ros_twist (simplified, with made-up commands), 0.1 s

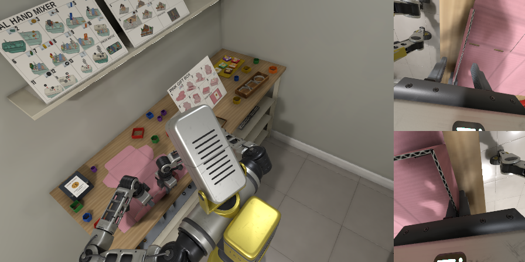R 420 -16 16, 2 16 -99, -100 2 -1, 3. L 419 96 88, 1 -16 -99, 100 -1 1, 54. Base. Camera -174 271 1133, 49 -46 -74, -76 -65 -10

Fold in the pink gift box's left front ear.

right_twist: {linear: {x: 0.001, y: 0.001, z: -0.010}, angular: {x: -0.01, y: 0.03, z: -0.01}}
right_gripper: {position: 0.000}
left_twist: {linear: {x: -0.025, y: 0.048, z: 0.035}, angular: {x: 0.02, y: 0.03, z: 0.00}}
left_gripper: {position: 0.054}
cmd_vel: {linear: {x: 0.000, y: 0.000}, angular: {z: 0.00}}
